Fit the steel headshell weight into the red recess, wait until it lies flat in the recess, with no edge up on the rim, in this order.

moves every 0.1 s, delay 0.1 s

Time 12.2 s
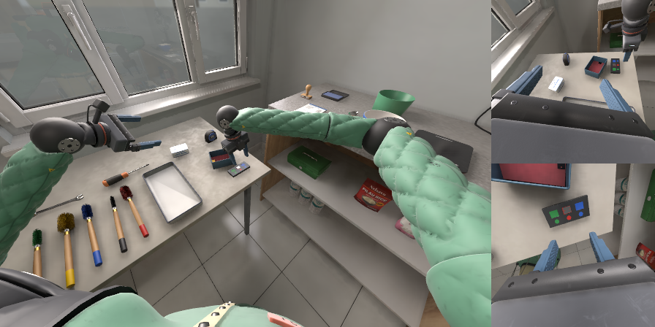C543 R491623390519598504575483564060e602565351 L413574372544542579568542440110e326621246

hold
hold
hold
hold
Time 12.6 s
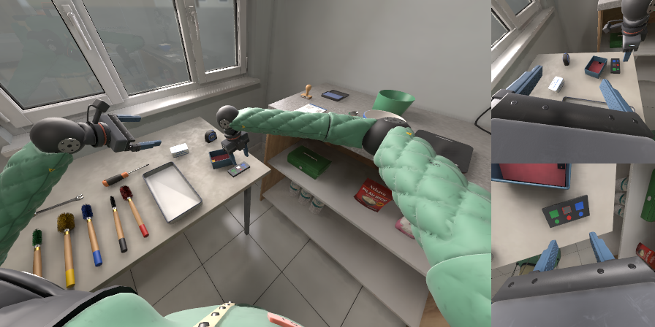C543 R491623390519598503575483564060e602565351 L413574372544542579568542440110e326621246

hold
hold
hold
hold
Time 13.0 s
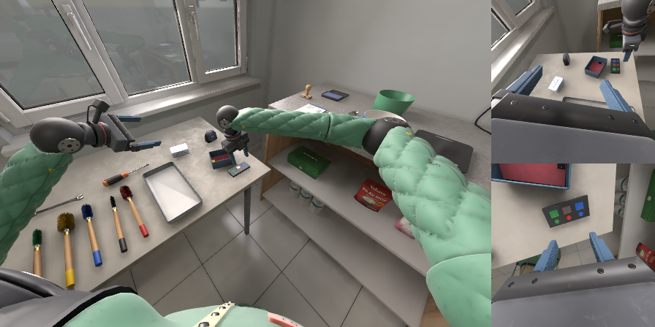C543 R491623390519598503575483564060e602565351 L413574372544542579568542440110e326621246

hold
hold
hold
hold
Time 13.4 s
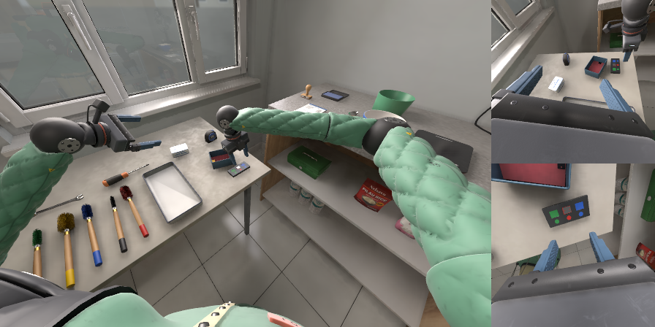C543 R491623390519598503575483564060e602565351 L413574372544542579568542440110e326621246

done
